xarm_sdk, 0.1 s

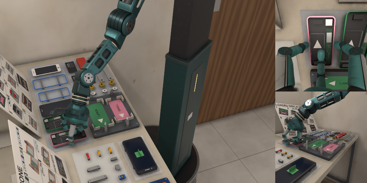R 77 543 14, 9 14 -99, 46 -88 -9, 53, tips 0 -47 153, 41 24 152, 9 -5 134. Base. Camera -661 1200 1030, 43 -64 -63, -82 -58 3
arm.set_servo_cartesian([76.6, 542.8, 13.7, -175.0, -8.4, 26.9])
arm.set_gripper_position(307)
arm.move_thumb(0.0, -46.6, 152.7)
arm.move_index(41.2, 23.8, 152.4)
arm.move_middle(9.3, -5.4, 134.1)
base.move(0.0, 0.0, 0.0)

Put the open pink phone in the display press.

arm.set_servo_cartesian([76.7, 542.6, 13.7, -175.0, -8.4, 26.9])
arm.set_gripper_position(214)
arm.move_thumb(0.0, -40.1, 151.8)
arm.move_index(32.8, 18.6, 152.5)
arm.move_middle(9.4, -5.8, 133.8)
base.move(0.3, 0.0, 0.0)
